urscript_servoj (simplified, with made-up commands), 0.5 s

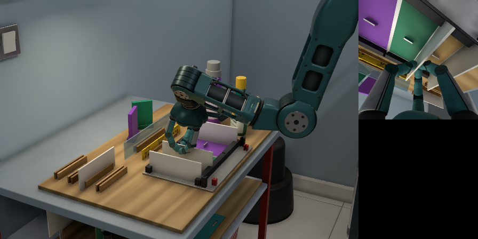R joints 14 7 105 -47 -106 -84, 410 -180 930, 20 -17 -96, 51 86 -5, 0, tips 0 -11 152, 6 3 152, -6 3 150. Torso joints 787. Base. Camera 490 1038 1519, -6 -92 -38, -100 6 0
servoj([0.2425, 0.1161, 1.8297, -0.8242, -1.8433, -1.4586])
rq_move(255)
set_thumb([0.000, -0.011, 0.152])
set_index([0.006, 0.003, 0.152])
set_middle([-0.006, 0.003, 0.150])
set_torso([0.787])
set_base([0.000, 0.000, 0.0000])

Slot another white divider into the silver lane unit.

servoj([0.2448, 0.1166, 1.8291, -0.8222, -1.8433, -1.4602])
rq_move(248)
set_thumb([0.000, -0.014, 0.153])
set_index([0.008, 0.005, 0.152])
set_middle([-0.008, 0.005, 0.150])
set_base([0.000, 0.000, 0.0002])
